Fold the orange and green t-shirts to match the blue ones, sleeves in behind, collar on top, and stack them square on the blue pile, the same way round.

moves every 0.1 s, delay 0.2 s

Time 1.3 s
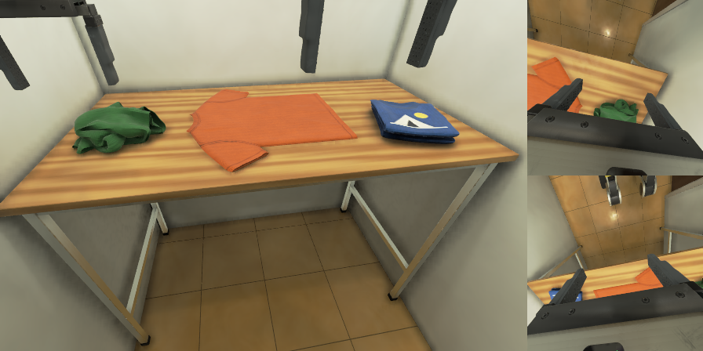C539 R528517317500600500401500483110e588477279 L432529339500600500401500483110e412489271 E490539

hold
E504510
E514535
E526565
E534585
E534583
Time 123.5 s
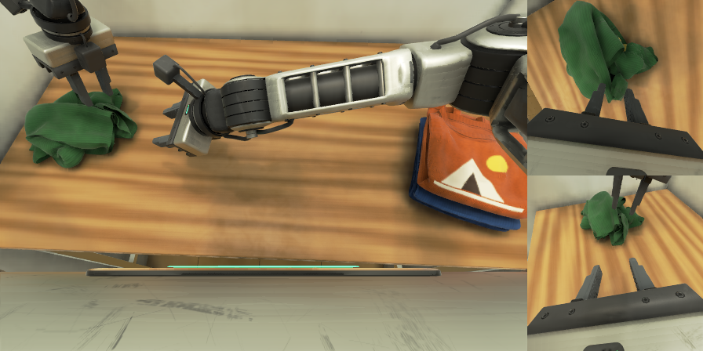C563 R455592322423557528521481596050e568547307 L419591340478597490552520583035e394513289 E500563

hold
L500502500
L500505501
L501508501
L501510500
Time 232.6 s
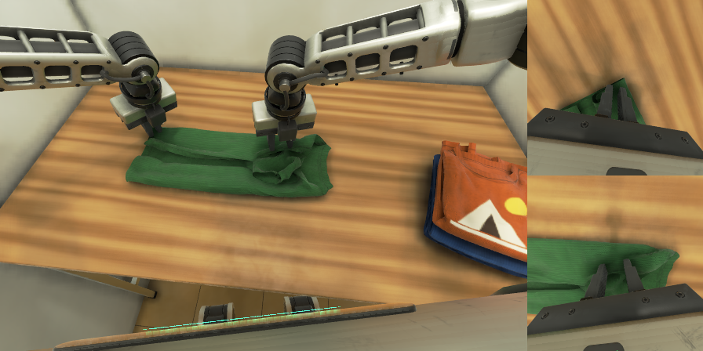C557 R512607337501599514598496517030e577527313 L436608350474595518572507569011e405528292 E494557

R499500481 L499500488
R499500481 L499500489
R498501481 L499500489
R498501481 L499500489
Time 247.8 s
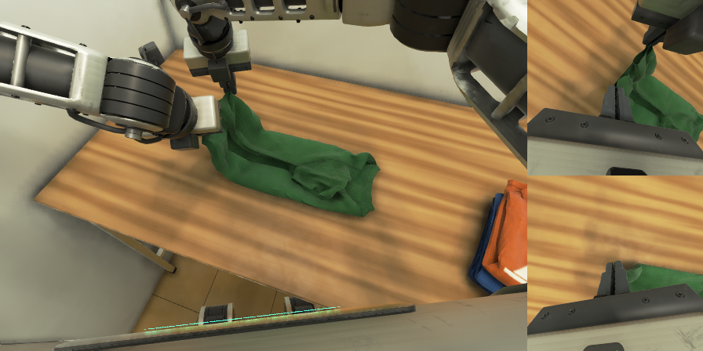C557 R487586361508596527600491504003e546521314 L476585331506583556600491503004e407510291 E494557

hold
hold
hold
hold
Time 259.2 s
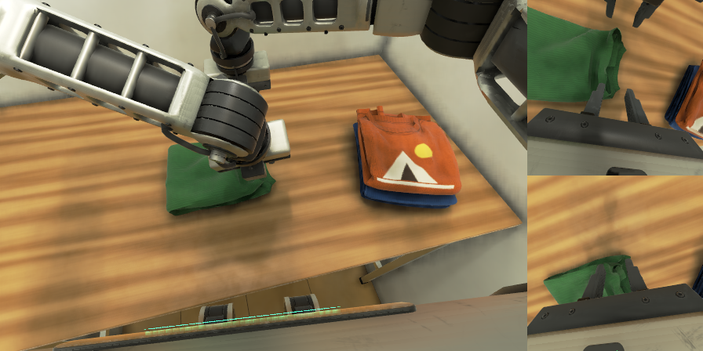C557 R493593348508599507599491511036e553525315 L500592317510590543598483513036e426518301 E494557

R500500500
Re497493500
Re493481499
Re491473497
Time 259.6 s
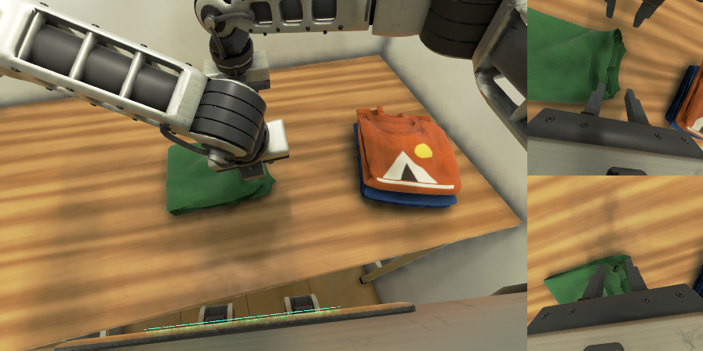C557 R493593348508599507599491512036e553524315 L500592317510590543598483513036e426518301 E494557

Re490474496
Re488476495
Re486477494
Re484478493
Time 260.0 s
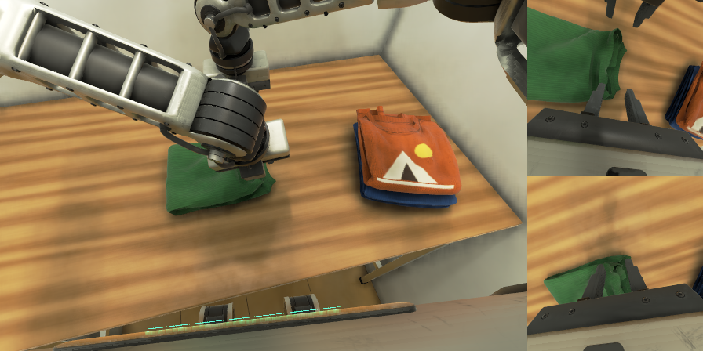C557 R493593348508599507599491512036e548513313 L500592317510590543598483513036e426518301 E494557

Re484479492
Re485483492
hold
hold
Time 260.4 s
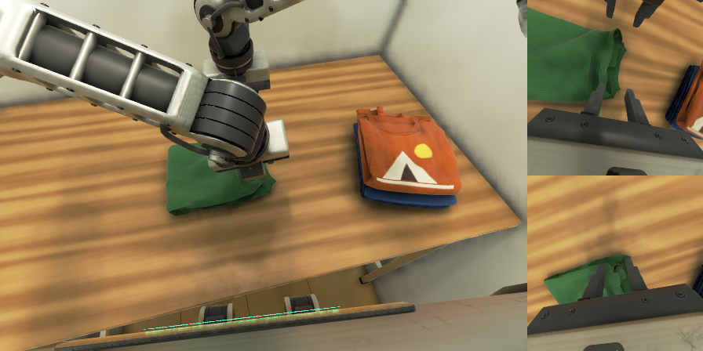C557 R493593348508599507599491512036e542504310 L500592317510590543598483513036e426518301 E494557

hold
R501500499500500501503 L501500499499500502503
R502500497499499503506 L501501497497499504506
R503501496499499504500e514501503 L502502497496499505500
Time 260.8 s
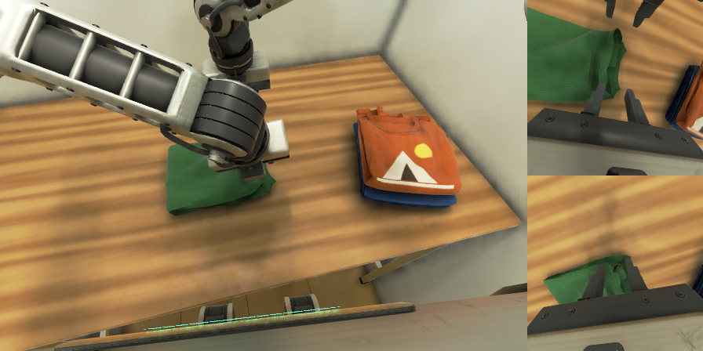C557 R493593348508599507599491512039e542503310 L500592317509590542598484513038e427518301 E494557

R503503496499499505505e516503504 L502503497496499506504
R503505496499498505500e517505504 L502505496495499506500
R503506496499498505504e516506504 L502507496494499507505
R503508496498499506500e518508504 L502510496494499508500
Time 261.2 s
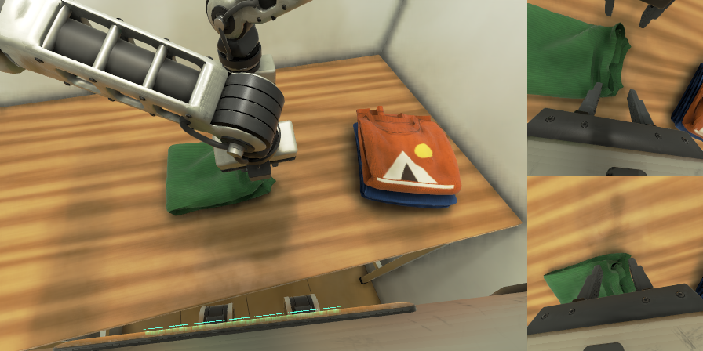C557 R494594346501600506599499514047e548504311 L500593315501593536599493515046e432518302 E494557

R502509497499499506505e518510504 L502511497494499508505
R502511498499498506500 L502512498494498508500
R502512498498498506500 L501513498494498507500
R502513499499499504500 L501515499496499506500
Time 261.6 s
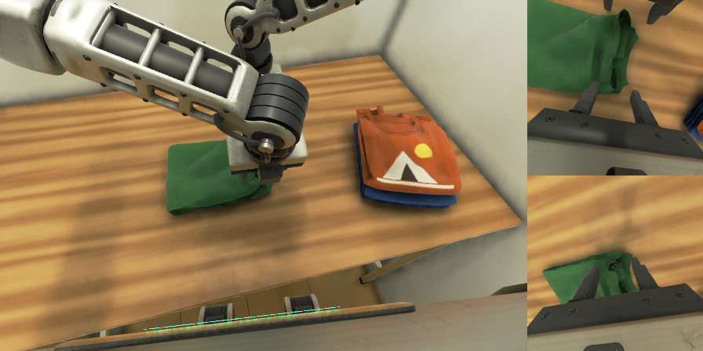C557 R495598345492600504598507516056e555508313 L501598314489596527598506517056e440520304 E494557

R501515500499499503500 L500516500497500504500
R501519500 L500518500
R501522500500500501503e501517503 L501520500
R500522500e501520503 L501520500
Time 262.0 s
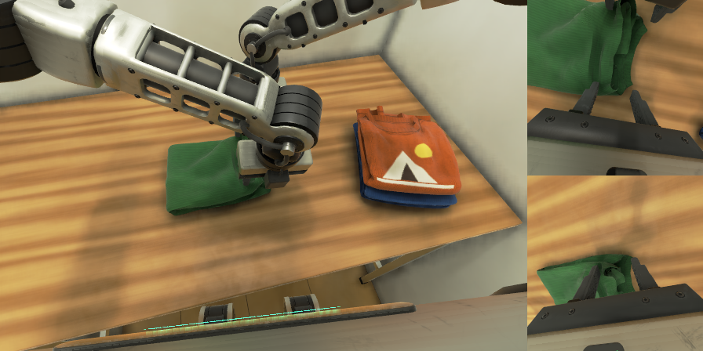C557 R496605344487599502598513518056e558513314 L502605314483596522598513517056e444524304 E494557

R500519500e499516502 L500517500
R500511500e499509501 L500510500
R500505500500500499497 L500504500500500500503
hold
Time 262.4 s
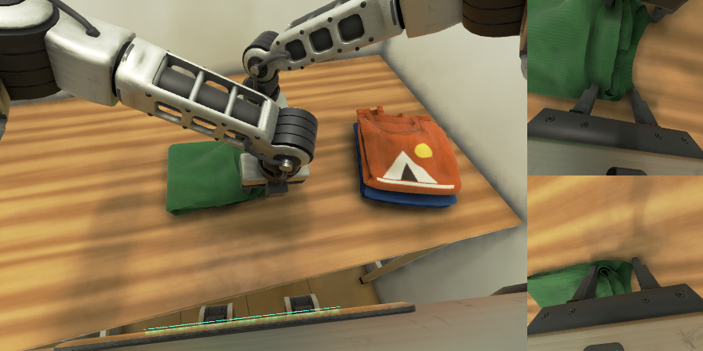C557 R496611345487599502598513518059e558519315 L502611314483596523598513518056e446528305 E494557

hold
R501505499
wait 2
R501505499500500500503
R500505499500500501495 L500504500499500501495
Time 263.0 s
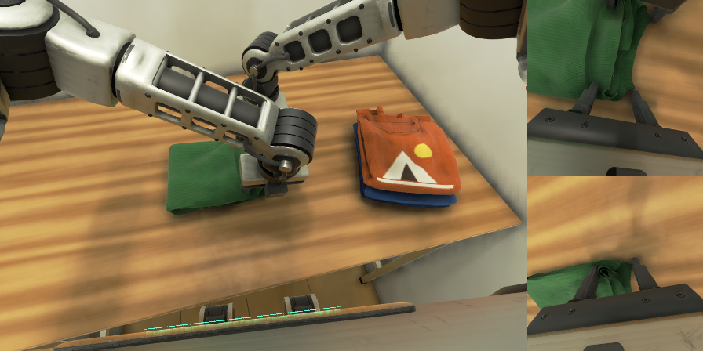C557 R496611345487599503598512518056e558519315 L502611314483596523598513518058e446528305 E494557

R499505499499500501500 L498504500
R497505499499500501494 L496504500499500502495
R496505498499500501500 L495504499
R496504498499500502495 L494503499499500502494
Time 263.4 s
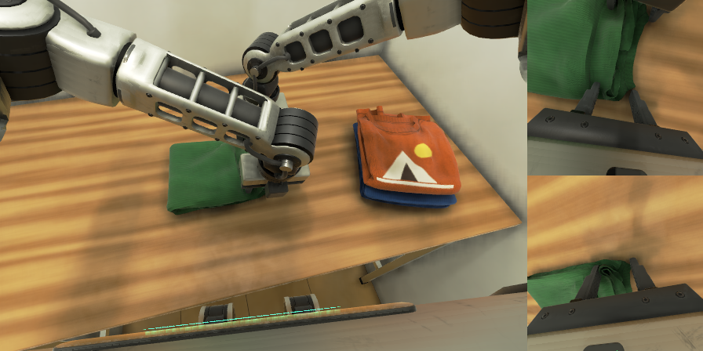C557 R495611345486599502598513518046e557520315 L501611314483596523598513517049e445528305 E494557

R496504498 L493503499499500503500
R496504498499500501494 L494503499499499503490
R496504498499500501500 L494503499499499503490
R497504498499500502494 L496503499500500502497
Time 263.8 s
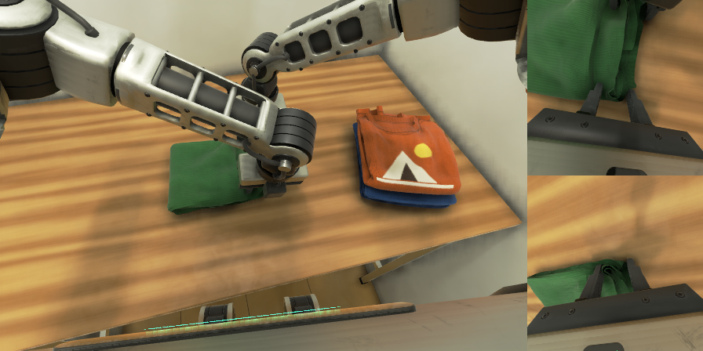C557 R494611344484599502597515517036e558520315 L500611313480596522597516517034e445528304 E494557

R497504498 L495503499500500502500
R497504498500499501494 L494503499499500502493
R496504498500499501500 L494503499
R497504499499500501494 L496503499499500501495
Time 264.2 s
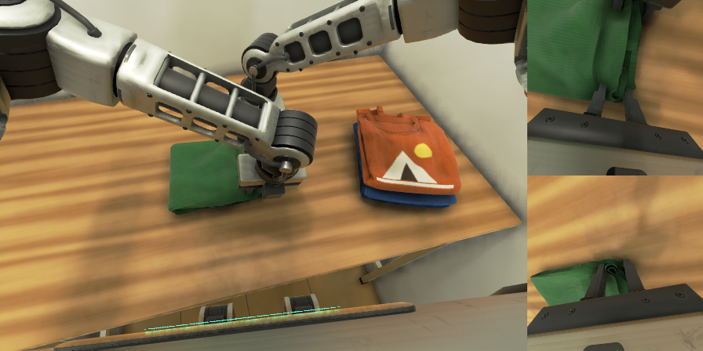C557 R493611344482598501597518517025e558521315 L499611313478595522597519518025e446528305 E494557

R496504499499500501500 L495503499499500502500
R497504498499500501493 L496503499499500502493
R496504498 L495503499
R497505498500500501492 L496503499500500501493
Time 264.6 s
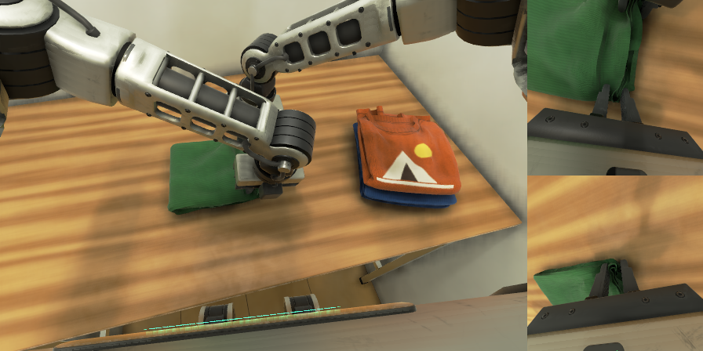C557 R491611344480598501596520518016e558521315 L497611313475595521596521517015e446528305 E494557

R497505498 L496503499
R499506499499500500495
R499505499499500500495
R499506499
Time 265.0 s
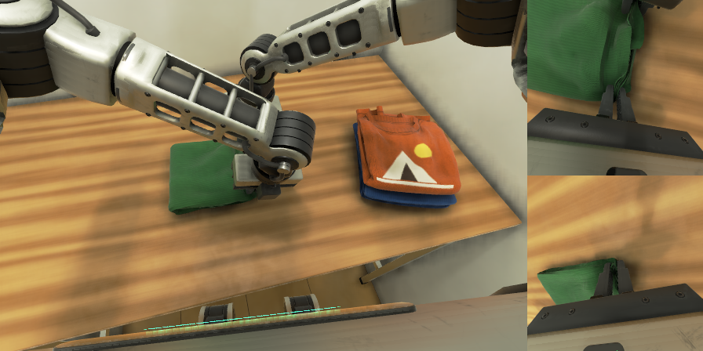C557 R490611344478598501596521517008e558521315 L496611313474594522596522517008e445527305 E494557

hold
hold
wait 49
R498500499501499499500 L496499499500500499500
R496493498501499498500 L494493499500500497500
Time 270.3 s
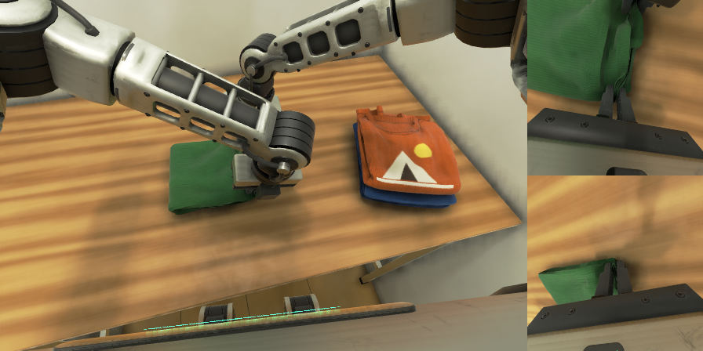C557 R490611344478598500596522517008e558522315 L496611313475594522596522517008e445527305 E494557

R494488498501500497500 L493488499501500497500
R493485498501500497500 L494484499501500497500
R494483498501500497500 L494482498500500497500
R495481499 L494481499500500497500
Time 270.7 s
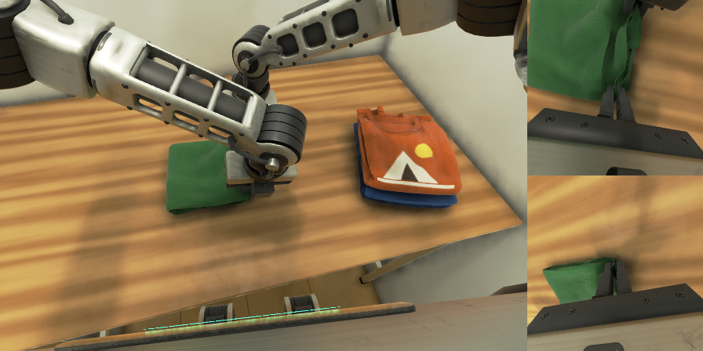C557 R488606343482598502597518518007e556517315 L494606312478595523597518518007e440524304 E494557

R495479499500500498500 L495480499500500498500
R496478499500500497500 L496478499501500498500
R496477499501501497500 L495477498501501497500e487484496
R496476499501501497500 L495476498501501497500e486482495
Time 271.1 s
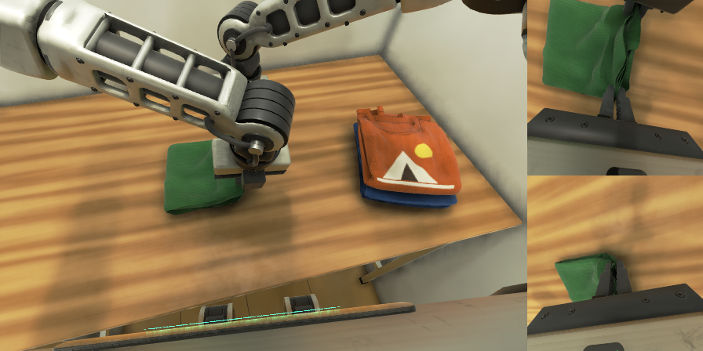C557 R486597342485599502597514518007e554512314 L492597311482596523597514518007e434518303 E494557

R496474498501501496500 L495475499501501497500
R497474498501502496500 L496474498501502497500
R499473499502503497500 L496473498501503497500
R500473499501503497500 L497473498501503497500
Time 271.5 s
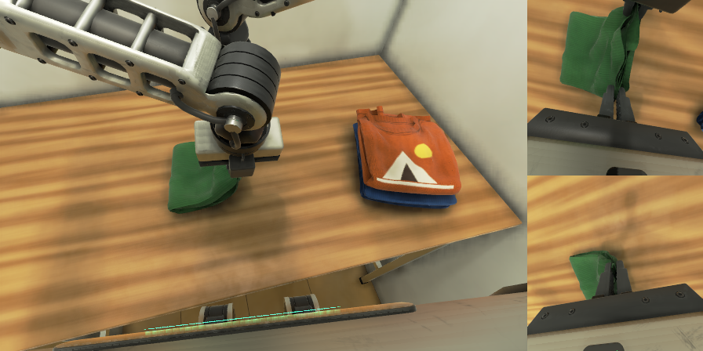C557 R485586341491599504598508516007e551505312 L490586311487596525598509516007e428511300 E494557

R502473499501504497500 L498473499501504497500
R505473499501505498500 L499474499501505498500
R510473500501508498500 L501473499501508498500
R515473501501511498500 L502472500501511498500
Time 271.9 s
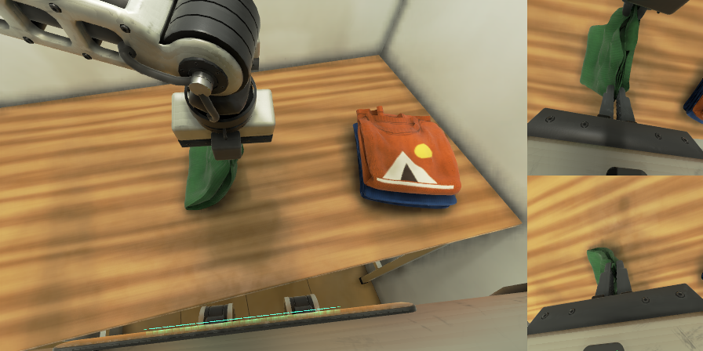C557 R486574341495600507599505510007e552498309 L489574310493596527599504510007e422506297 E494557

R518473501501514498500 L503473500501513498500
R520474500501515498500 L505475501502515498500
R522478500501515498500e511481489 L506478502502515498500
R522482499501514498500 L506481502501515499500e494493494
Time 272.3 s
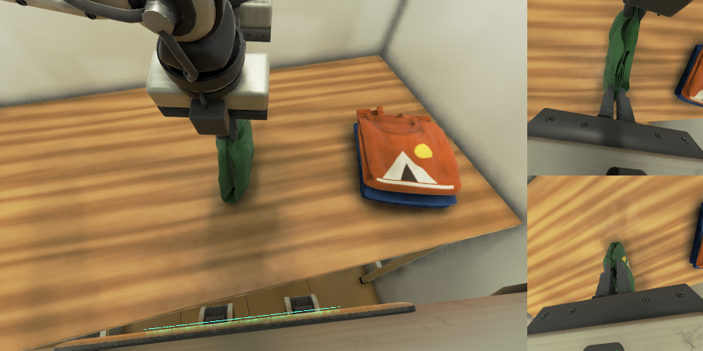C557 R493562341499600509600502491007e556490306 L490563310502595530600501491007e417502294 E494557

R521485499501514498500 L506485502501514499500
R521487498500514498500 L508487502501513498500
R522489499500513498500 L508489503500513498500
R522490498500513498500 L509490503500513498500
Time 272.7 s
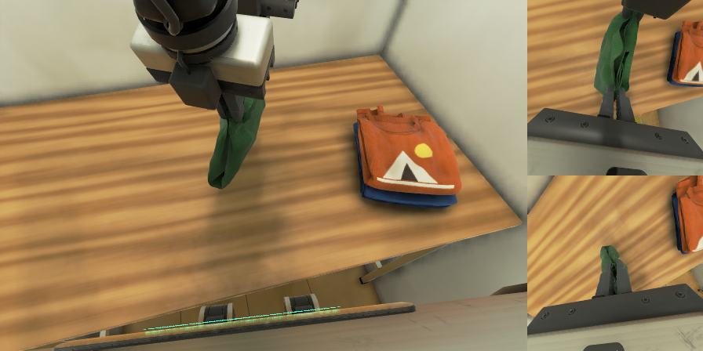C557 R502555341504599510595499470007e562483301 L493555311510595530595499470007e415500292 E494557

R522491497500513498500 L510491503501512498500
R522491497500513498500 L510492503501512498500
R523492497500513498500 L511492503500513499500
R524493496500513498500 L511493503500513499500
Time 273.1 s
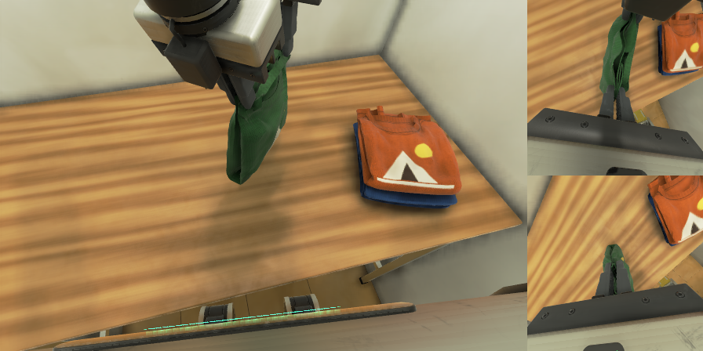C557 R512551340508599509588497452007e567480298 L497551312519594528588497452007e415501292 E494557

R523494496500512499500 L512494503501512498500
R522495495500512499500 L512495503501512498500
R522496495500512498500e515498494 L512496504500512498500
R521496495499512498500e517502497 L512497504500512499500
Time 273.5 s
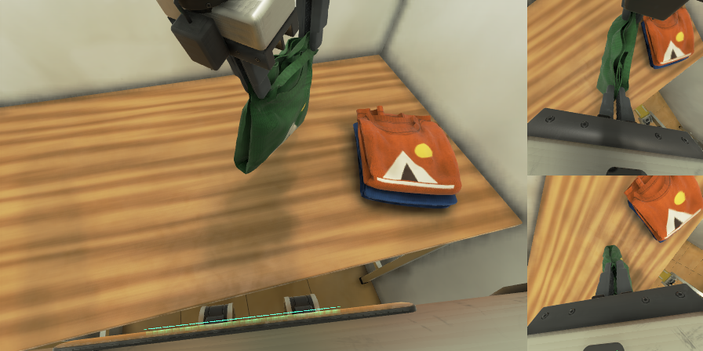C557 R522548338511599508577496437007e574477294 L502548314526593525577496437007e416502293 E494557

R521497495500512499500e517503496 L512497504500512499500
R520498494500511499500e517504496 L512497503500511498500
R520497494499511498500e517506497 L512498503500511498500
R519498494499511498500e515504496 L512498503500511499500
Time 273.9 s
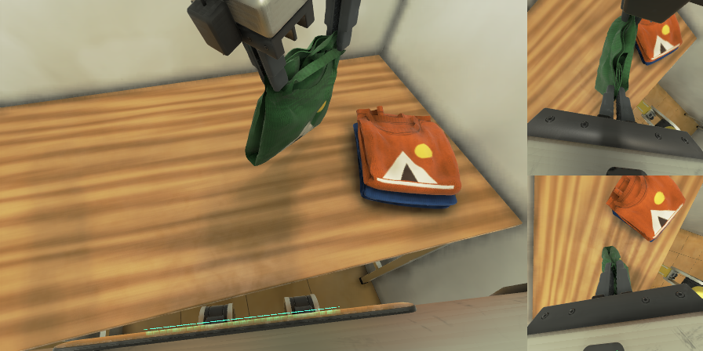C557 R531547335514599505565495424007e581478292 L507547315531593519565494424006e419504295 E494557

R519499494500511499500e514502494 L512498503500510499500
R518498494500510499500e515504495 L512498503500510499500
R517498494499510499500e516507497 L512498502500509499500
R517499494499509499500e514506496 L512499503500509499500
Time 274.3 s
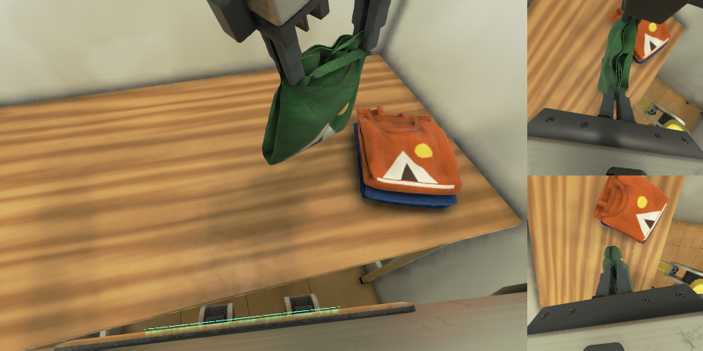C557 R539546333517599502552493415007e588480290 L513546316536592514552493415006e423506297 E494557

R516499494500509499500 L511499502500509499500
R515499494500509499500 L511499502500508499500
R513499494500508499500 L510499502500507499500
R512500495499507499500 L510500502500507499500
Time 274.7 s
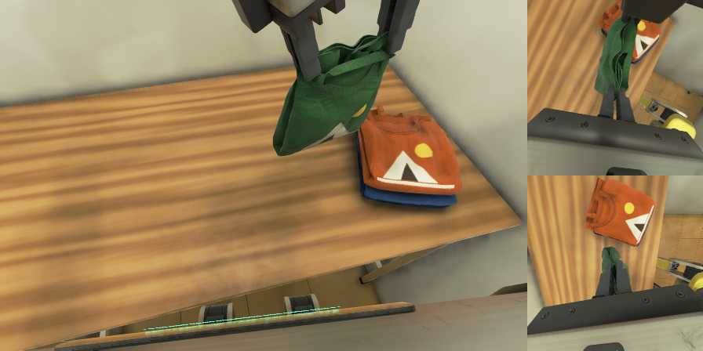C557 R546545330518598500540492409007e594482288 L518545317538592509540492409006e427508299 E494557

R512500495499506499500 L509500502500507499500
R510499496500506499500e509505497 L508500502499506500500
R506499497 L505500501
R502500499
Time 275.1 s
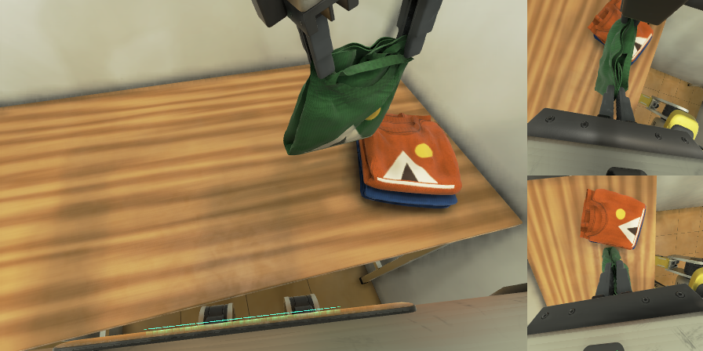C557 R551545328519598497531491405007e598483286 L522545318540592504531491405006e431509301 E494557

R500500500
hold
hold
hold
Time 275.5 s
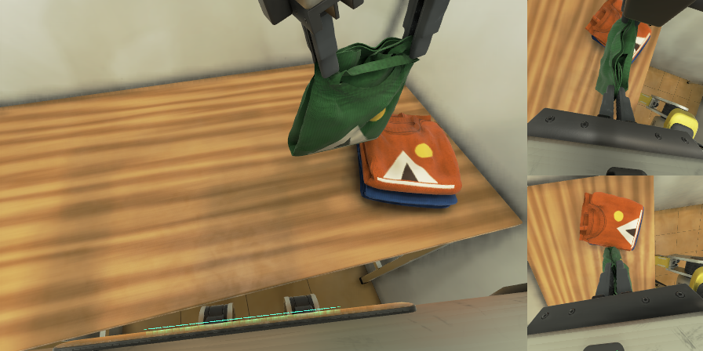C557 R552545328519598497530491405007e598483286 L522545318539592504530491405006e431509301 E494557

hold
hold
hold
hold
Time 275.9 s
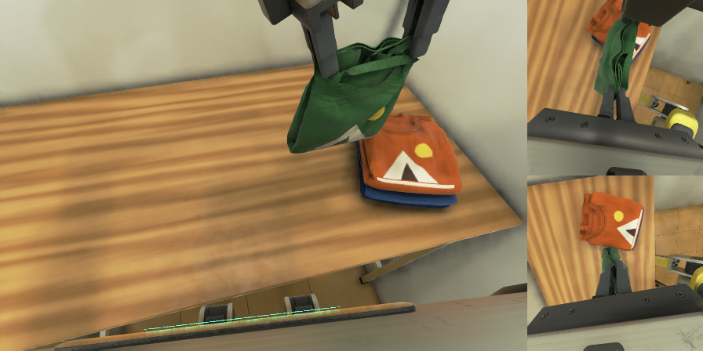C557 R552545328519598497530491405007e598483286 L522545318539592504530491405006e431509301 E494557

hold
hold
Re495491496
Re491484492
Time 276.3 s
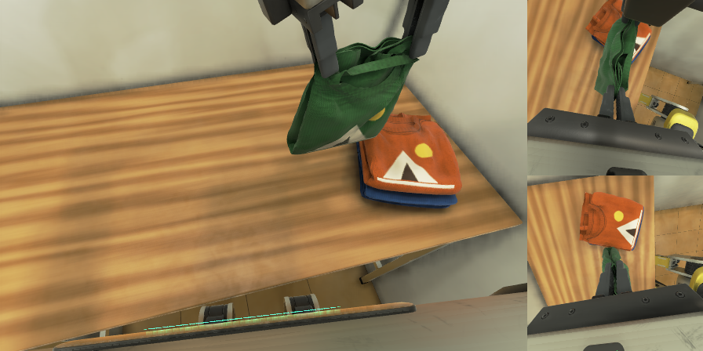C557 R552545328519598497530491405007e598483286 L522545318539592504530491405006e431509301 E494557

Re489482491
hold
Re496494497
hold
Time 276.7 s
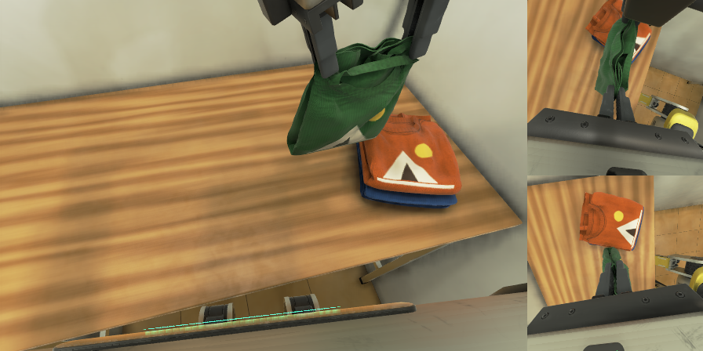C557 R552545328519598497530491405007e595477283 L522546318540592504530491405006e431509301 E494557

hold
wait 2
B500500499
B500500491
B500500476
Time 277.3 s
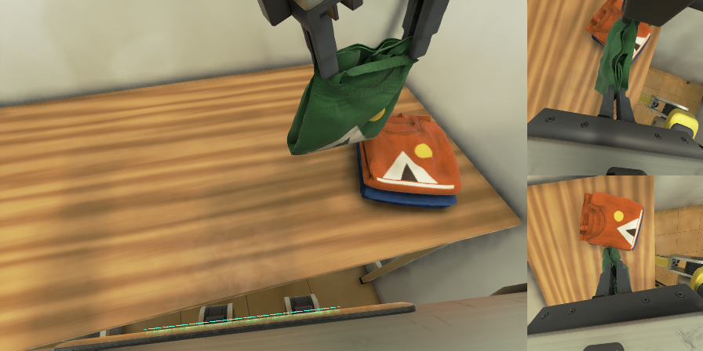C557 R552546328519598497530491405007e594477282 L522546318539592504530491405006e431509301 E494557

R501500500 B500500460
R502500500500501500500 L502500499 B500500446
B500500437
B500500432
